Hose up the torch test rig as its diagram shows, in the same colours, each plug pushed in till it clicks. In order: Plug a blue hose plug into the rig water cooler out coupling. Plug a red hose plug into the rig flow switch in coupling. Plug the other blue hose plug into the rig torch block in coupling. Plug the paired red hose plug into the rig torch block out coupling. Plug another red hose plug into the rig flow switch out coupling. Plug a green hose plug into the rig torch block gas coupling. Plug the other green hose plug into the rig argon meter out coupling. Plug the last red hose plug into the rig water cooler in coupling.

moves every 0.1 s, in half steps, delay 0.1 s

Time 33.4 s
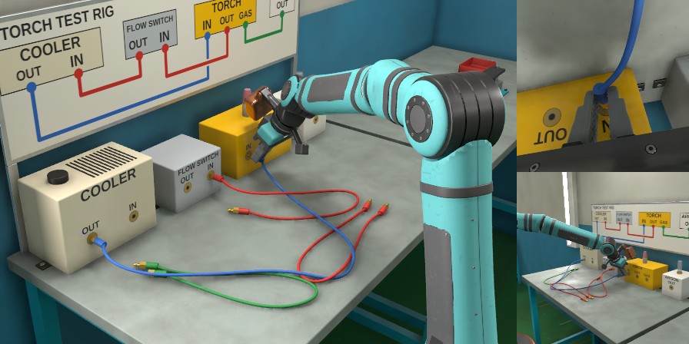C527 R501673607457584533439500421013

R479500515
R479500515504500504500
R479500515
hold
hold
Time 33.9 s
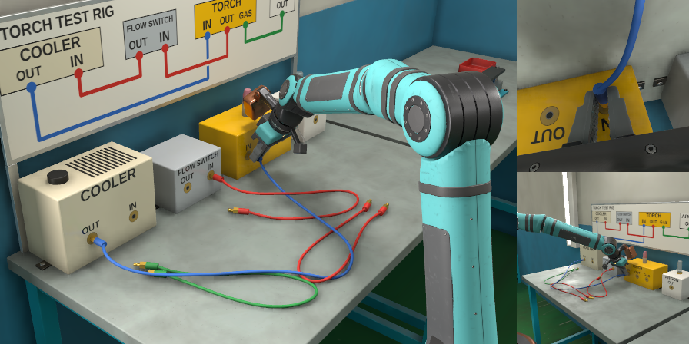C527 R500673608457584533439500420013

hold
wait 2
R492500504502500502500
R496498500
R502496496500500500500
R506496494
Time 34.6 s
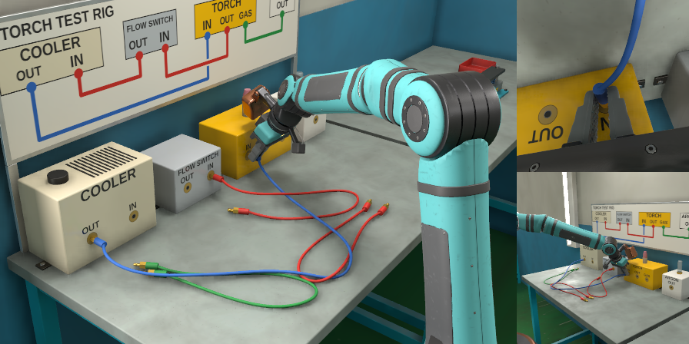C527 R499673609456584533439500421013

R506496492
hold
hold
R502494496500500500500
hold
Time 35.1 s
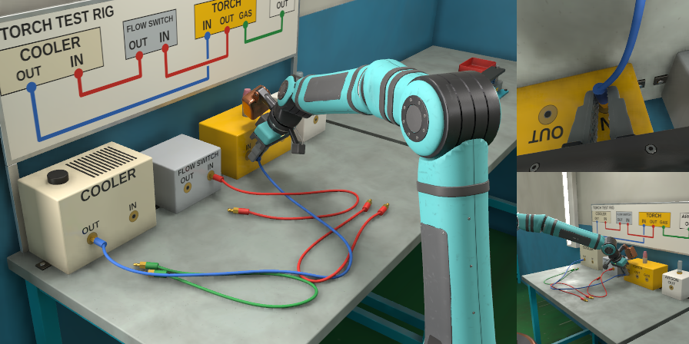C527 R499673609456583534439500421013

hold
hold
R502496498
hold
hold
hold
R502496498
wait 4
R502496498500500500519
hold
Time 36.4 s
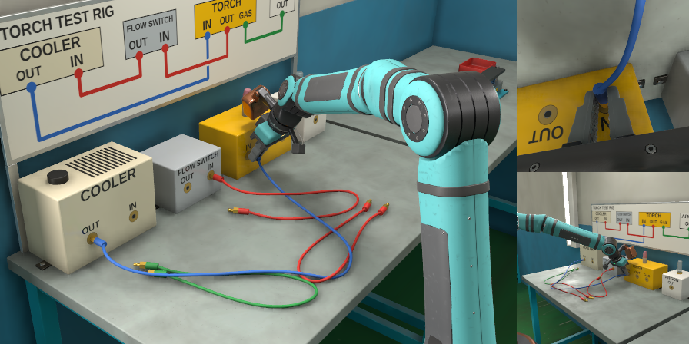C527 R499673609456583534439500421013

hold
hold
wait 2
R504490494
R512472486498500498500
R519452471498496498500
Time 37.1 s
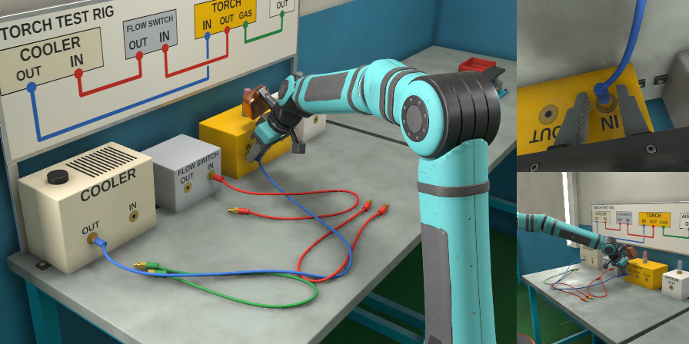C527 R499673609456583534439500421032

R522436445498490498500
R515440412500478498500
R502462378498466498500
R491488354498456498500
R486514341498450498500
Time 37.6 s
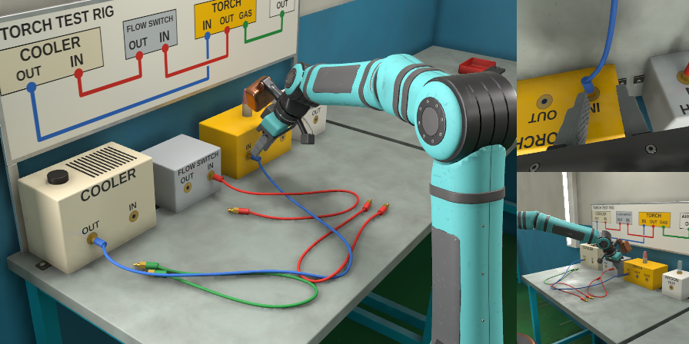C527 R502664598455584529446500416032

R484530343498448498500
R485540353498452498500
R489542374498458498500
R492536400498468498500
R495526430498478500500
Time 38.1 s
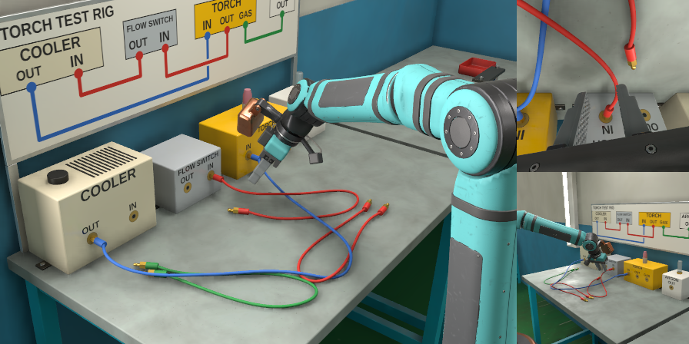C527 R499670567449585512478500403032

R497514460
hold
hold
hold
hold
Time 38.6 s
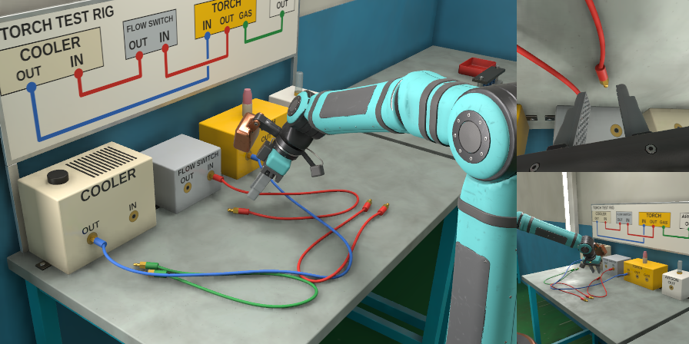C527 R499672561449585508485500401032

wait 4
R494512498
R486530499
R476548501502500498500
R472556503
R472552501
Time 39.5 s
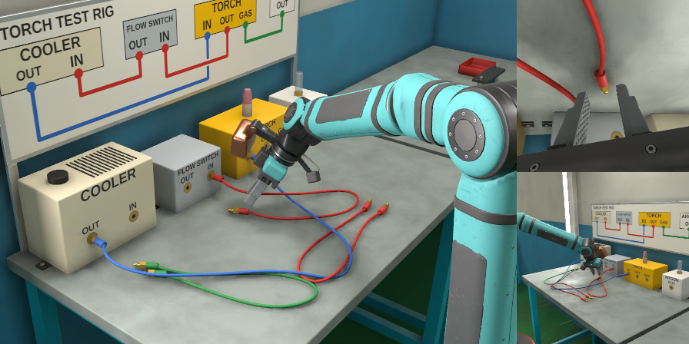C527 R496677561449586508485500401032

R476546501500502500500
R486530499
hold
R498502498
R500498498500500500468
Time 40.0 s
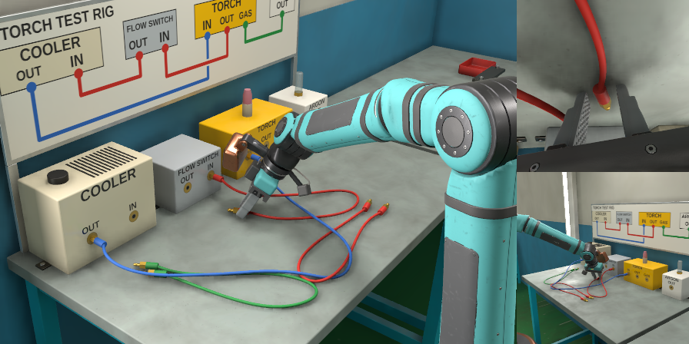C527 R493685561449586508484500401032

hold
hold
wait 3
R506474496
R512450498
R526416511502504500500
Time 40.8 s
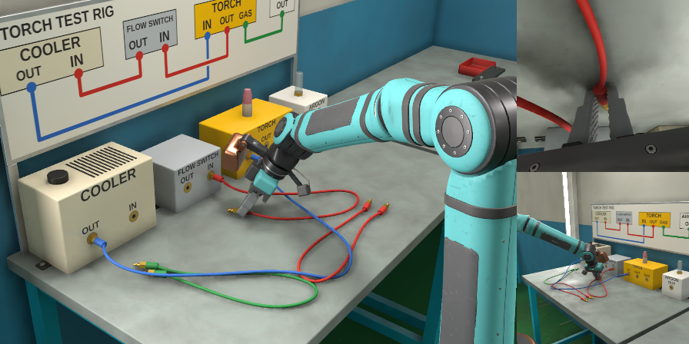C527 R493684561449586508484500401013

R539398529502510500500
R554396566500518500500
R564406600500528500500
R573426629500534500500
R579448645500540500500
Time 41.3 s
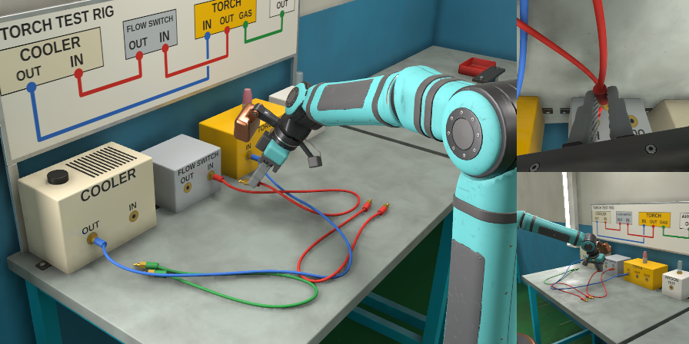C527 R500667569450586512476500403013

R581478653502542500500
R583506653502542500500
R577534651502540500500
R569550641502538500500
R542552622502530500500
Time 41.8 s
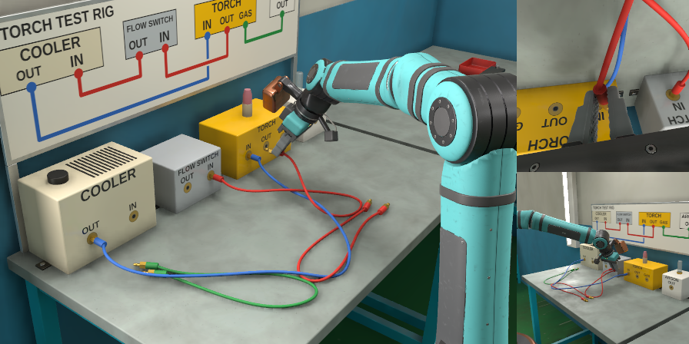C527 R516665601455586526449499414013

R513544597502522500500
R486530570
R472520549
R477508527
hold
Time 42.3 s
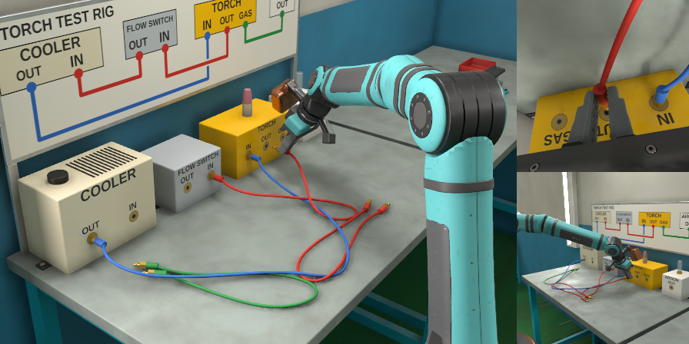C527 R517672618459586531439500420013

R496498504
hold
hold
hold
R496496502
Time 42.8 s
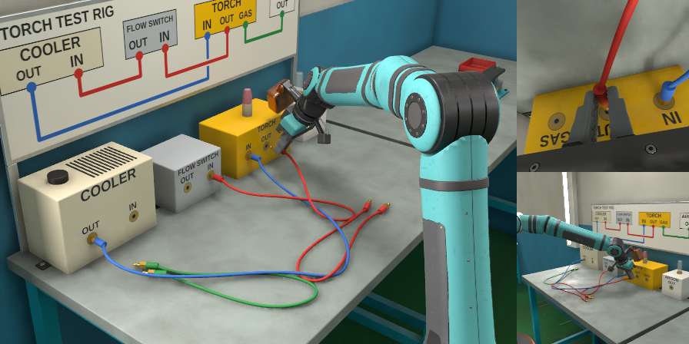C527 R516673620459586531439500421013

R492498506500500498500
R488498510
R486498511
R484498511
R482496511502500502500
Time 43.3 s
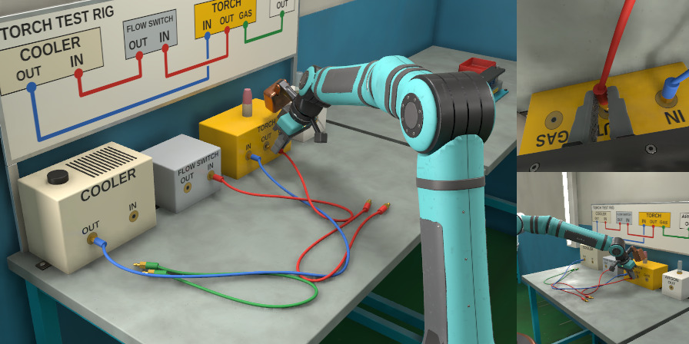C527 R514673621460586531439500421013

R482498511
R480498513504500504500
R477500515
R479500515
R479500515
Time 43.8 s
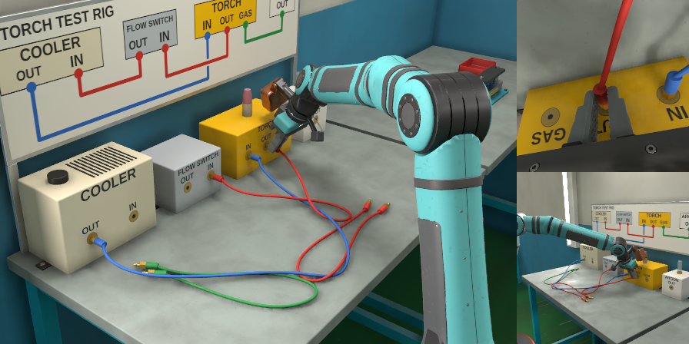C527 R512673623460586531439500421013

hold
hold
hold
hold
hold
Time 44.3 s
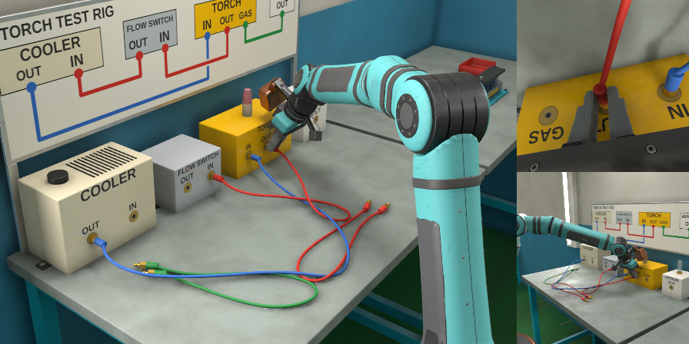C527 R511673624460586531439500421013

R490498504
R496498500502500502500
R500496496
R504496494500500500500
R504496492
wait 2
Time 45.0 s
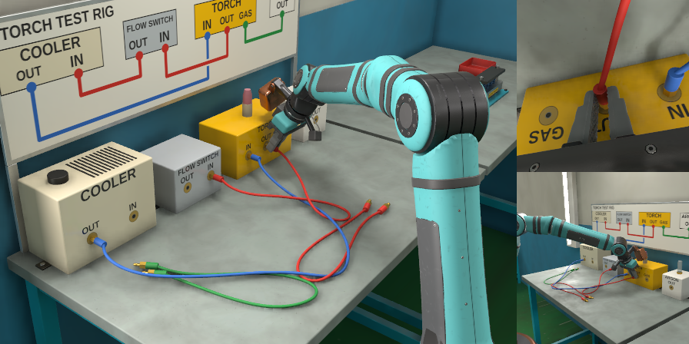C527 R511673624460586532439501421013

hold
R502494496500500500500
hold
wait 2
R504496496500500500519
hold
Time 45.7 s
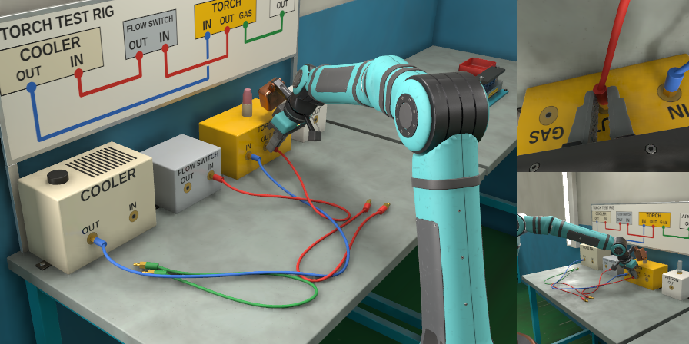C527 R511673624460586532438501421013

hold
hold
R504490496
R510472488
R525450475500504500500
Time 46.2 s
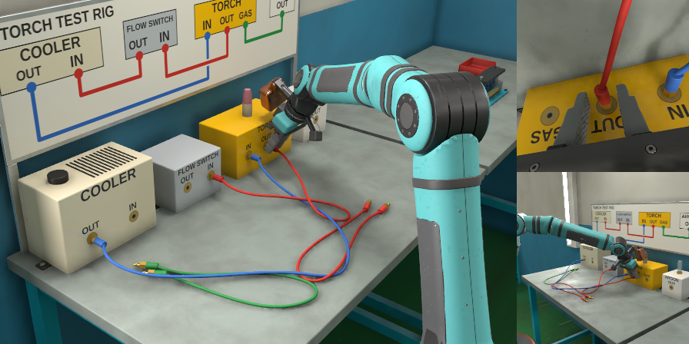C527 R511673623460586532438501421032

R544434456500516500500
R565432430500532500500
R585448405500554500500
R600466388500570500500
R609484376500580500500
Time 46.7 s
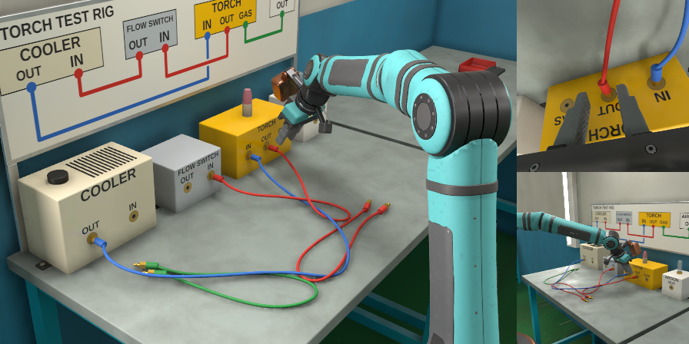C527 R520663615465586537428501430032

R613496370500584500500
R613508368500586500500
R613520368500586500500
R613532368500586500500
R609540370500584498500
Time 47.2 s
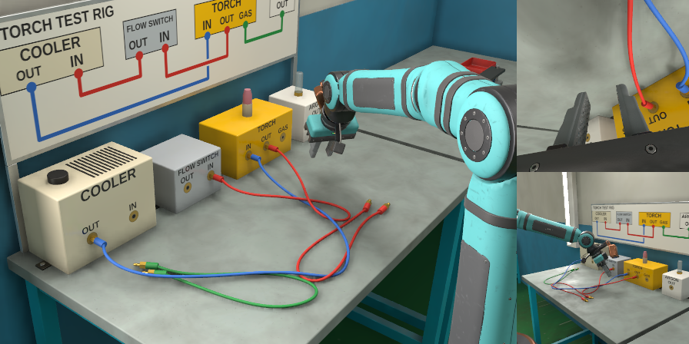C527 R544663588491586550401499484032

R602544378500578498500
R590540391500570498500
R573532413500556498500
R552522438500540498500
R531514463
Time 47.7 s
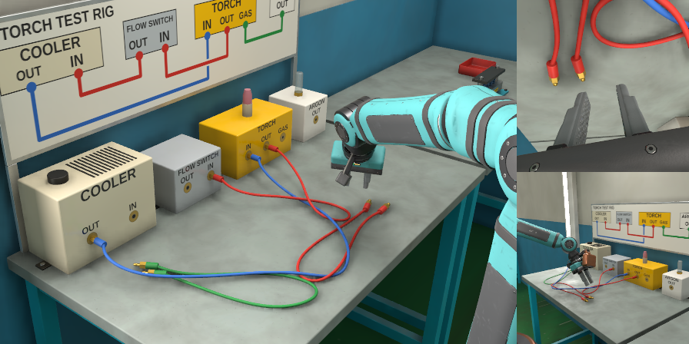C527 R561671567515586549405499531032

hold
hold
hold
hold
hold
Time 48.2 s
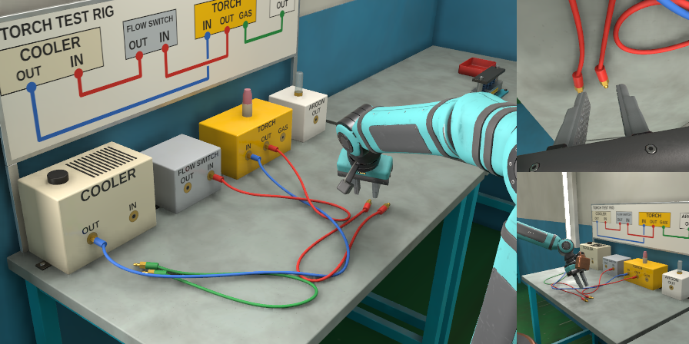C527 R564672564519586547407500537032

hold
R500498498
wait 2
R502514506500500500497
R505530514
R507548522
R509556526500500502500
R511554526
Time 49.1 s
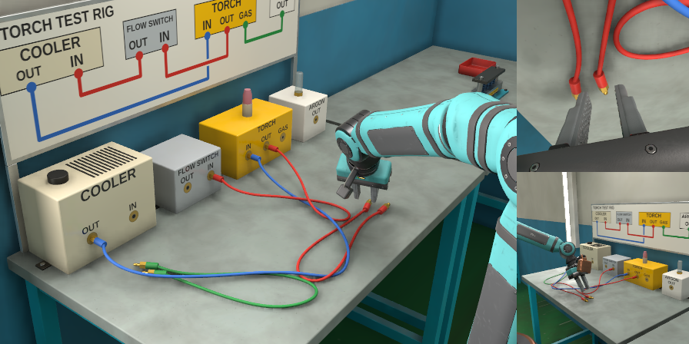C527 R564677566519586547407500537029

R509546522
R507528514
R504514506
hold
R502498498500500500471
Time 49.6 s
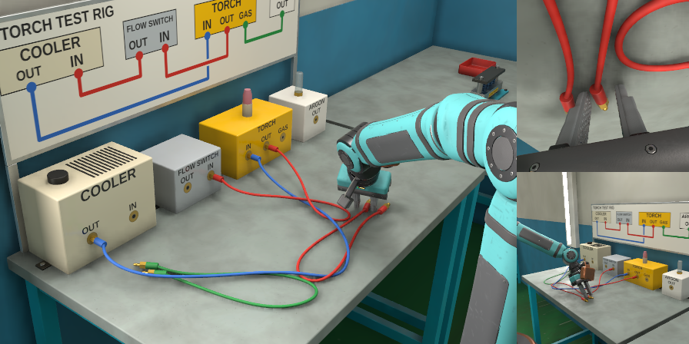C527 R566685570519586547407500537029

hold
hold
hold
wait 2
R500476492
R494454488500498500500
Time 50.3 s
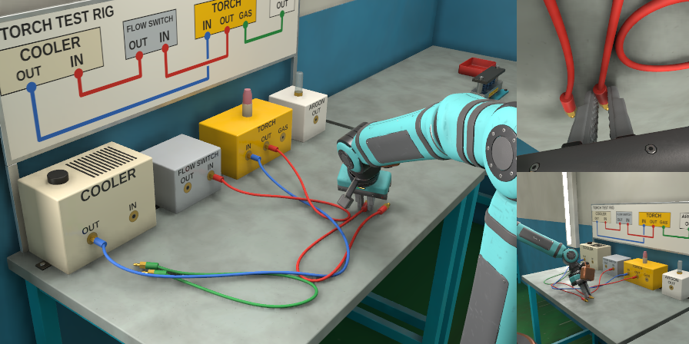C527 R566685570519586547407500537013

R477422481500492500500
R451406478500482500500
R409412477500464500500
R373430475500448500500
R343450476500434500500
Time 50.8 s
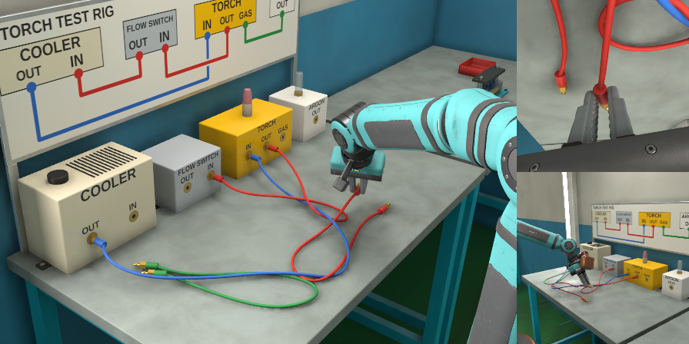C527 R554670566512586549403501523013

R329462476500428502500
R323472476500424502500
R321482474500422504500
R319494473500422502500
R319504473500422502500
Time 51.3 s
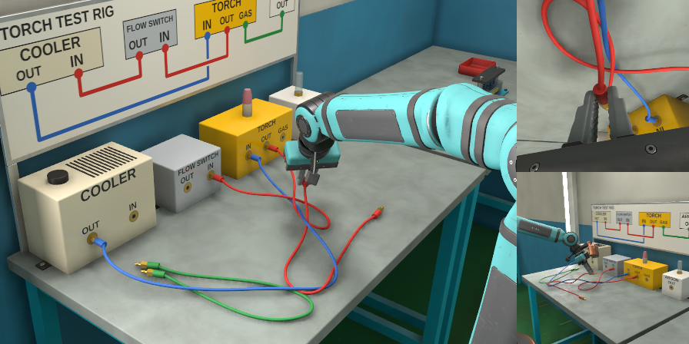C527 R524665562490586549402501479013

R319514471500422502500
R321522472498424502500
R329528474498428504500
R339530480498434504500
R364526493500448504500
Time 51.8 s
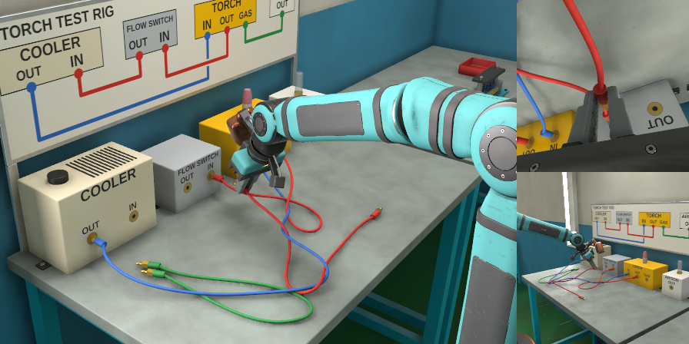C527 R490669557468587538425501434013

R392522506500466502500
R423516519500482502500
R445512524
R467508519
hold
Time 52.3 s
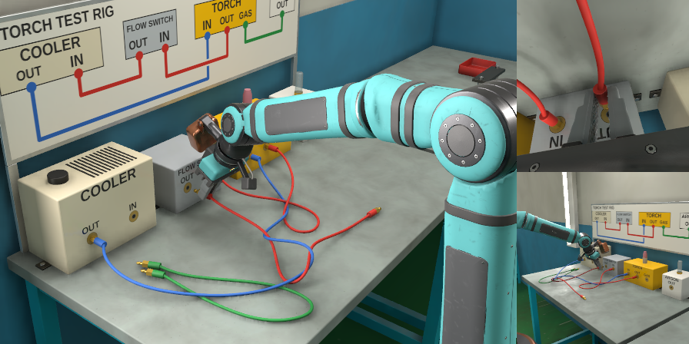C527 R471673559461587530439500421013

hold
hold
hold
hold
hold
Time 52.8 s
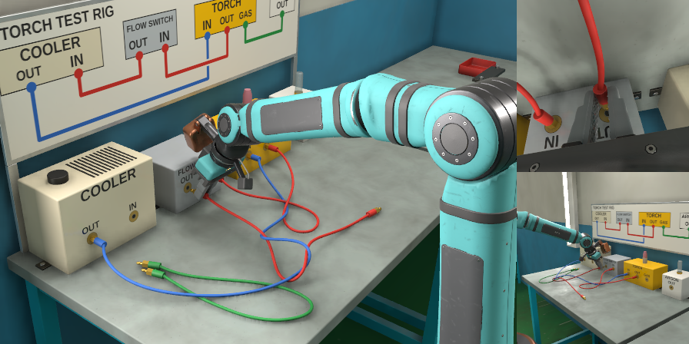C527 R470673560460587530439500421013

hold
hold
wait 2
R496496504502500502500
R490494510
R486494513
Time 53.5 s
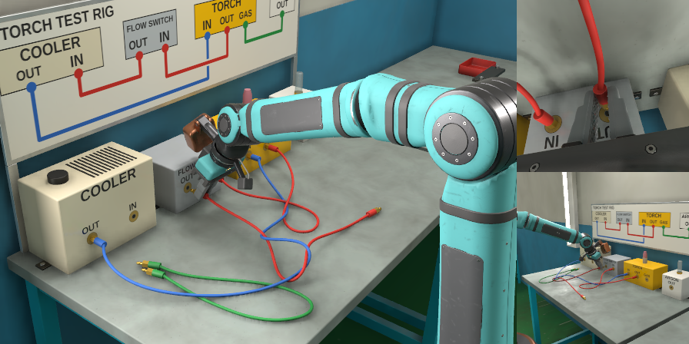C527 R470673560460586531439500421013

R484496513502498500500
R484496513502498502500
R484498513
R482498511502500502500
R480500513504502504500
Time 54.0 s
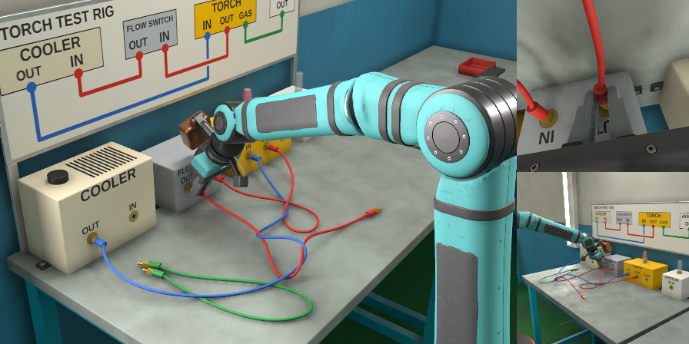C527 R467673563459586531440500420013

R479500515
R477500517
R477500515504500504500
R482500513
hold
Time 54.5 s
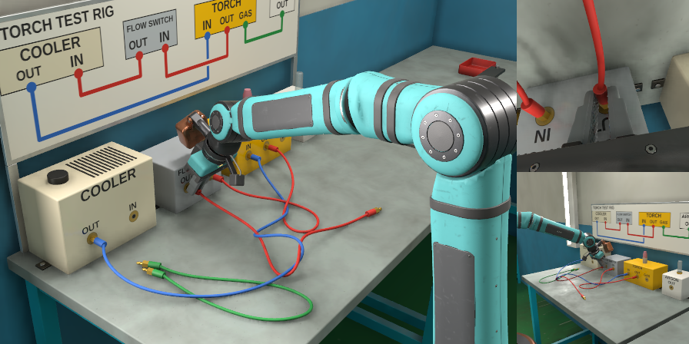C527 R465673564460586531439500421013

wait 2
R490498506
R496498502502500504500
R500496498502500502500
R504496494500500500500
R504496494
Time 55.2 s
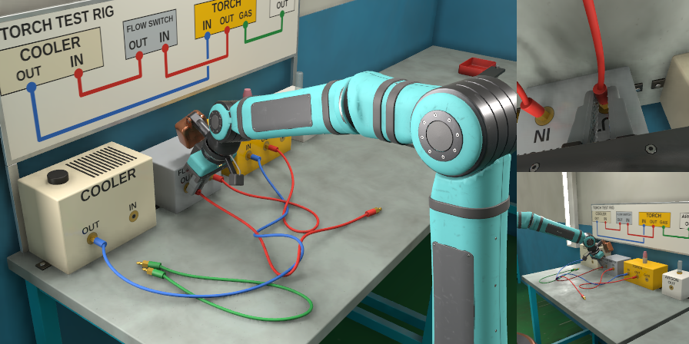C527 R465673564460586531439500421013

hold
hold
hold
R502496496
hold
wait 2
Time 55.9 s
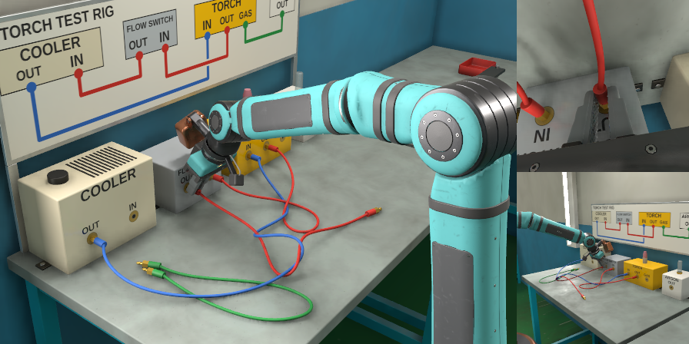C527 R465673564460586531439500421013

R504496496500500500519
hold
hold
hold
R502490496
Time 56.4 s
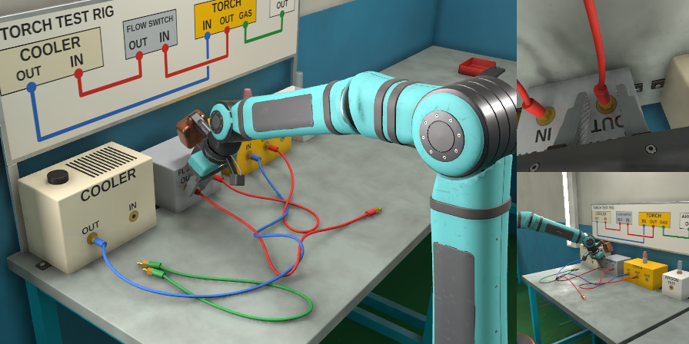C527 R466673564460586531439500421032

R508474490
R513454476500498500500
R514438452500492500500
R507436422500486500500
R490452388500478500500
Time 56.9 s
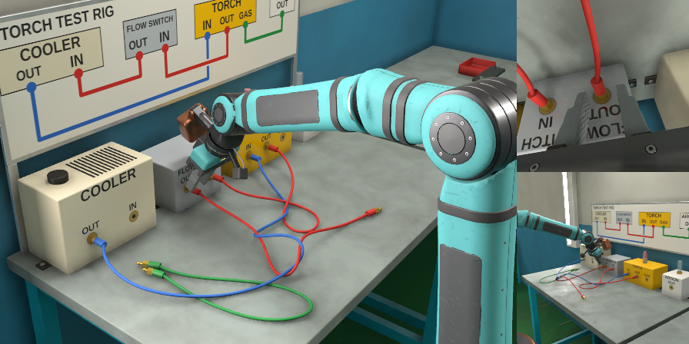C527 R467667560459586530441500420032

R477474361500470500500
R467496349500466502500
R464514343500464502500
R462528343500464502500
R463536347500466502500
